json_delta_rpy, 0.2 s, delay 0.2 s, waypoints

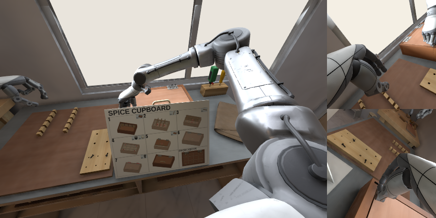R 663 -142 119, 0 0 -100, 32 95 0, 0, tips 18 43 122, 19 60 123, 7 48 70, -11 46 62. L 763 194 261, 0 -29 -96, -66 71 -22, 24, tips 15 -30 134, 26 -70 135, 6 -70 136, -11 -44 71. Base. Head -30 41. Camera 130 -42 589, 65 -38 -66, -50 -87 0

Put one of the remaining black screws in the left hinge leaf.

{"right": {"position": {"x": 0.2, "y": 0.2, "z": 7.6}, "rotation": {"roll": 0.2, "pitch": 0.1, "yaw": -0.2}, "thumb": {"thumb_x": -0.1, "thumb_y": 4.4, "thumb_z": -1.7}, "index": {"index_x": 0.2, "index_y": -3.0, "index_z": -1.2}, "middle": {"middle_x": -0.1, "middle_y": -0.5, "middle_z": 0.6}, "ring": {"ring_x": 0.0, "ring_y": -0.3, "ring_z": 0.3}}, "left": {"position": {"x": -0.1, "y": -0.2, "z": 0.1}, "rotation": {"roll": 0.1, "pitch": 0.0, "yaw": 0.0}, "grip": 0.24, "thumb": {"thumb_x": -0.3, "thumb_y": -0.1, "thumb_z": 0.0}, "middle": {"middle_x": 0.0, "middle_y": -0.6, "middle_z": -1.0}, "ring": {"ring_x": 0.0, "ring_y": -0.1, "ring_z": -0.8}}, "base": {"forward": 0.1, "left": 0.2, "turn_left": 0.0}}
